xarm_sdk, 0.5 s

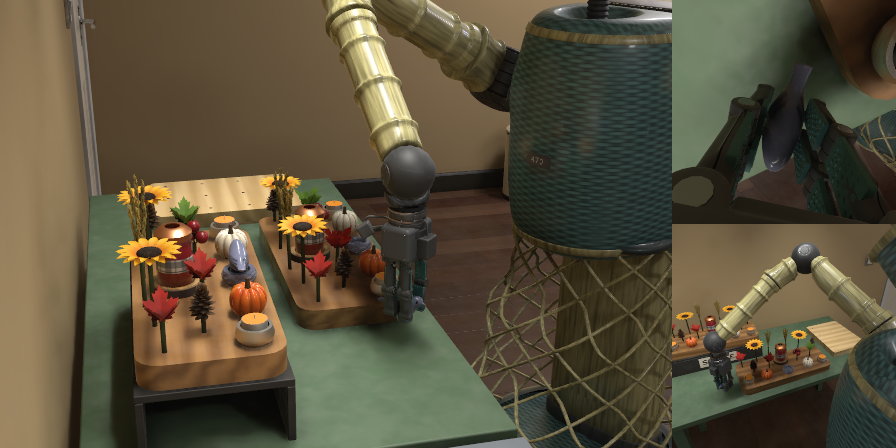R 676 124 73, 0 0 -100, -95 -31 0, 30. Camera 1636 1154 746, -58 -73 -35, -79 62 0
arm.set_servo_cartesian([676.5, 123.6, 73.1, 179.9, 0.0, -72.1])
arm.set_gripper_position(227)

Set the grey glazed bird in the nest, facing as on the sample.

arm.set_servo_cartesian([643.3, 94.3, 110.3, 179.9, 0.0, -50.9])
arm.set_gripper_position(183)
